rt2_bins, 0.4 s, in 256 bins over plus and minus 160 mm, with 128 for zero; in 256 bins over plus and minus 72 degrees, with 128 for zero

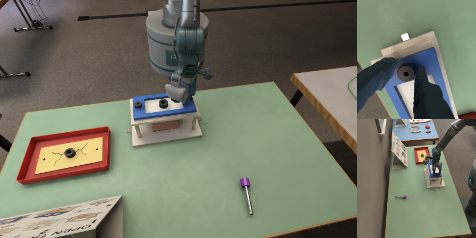R 532 0 160, 0 0 -100, 87 -49 0, 38. Base. Camera 1069 -74 695, -64 5 -77, 7 100 1

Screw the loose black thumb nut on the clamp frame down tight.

0 128 139 128 127 128 213 148 128 128 128
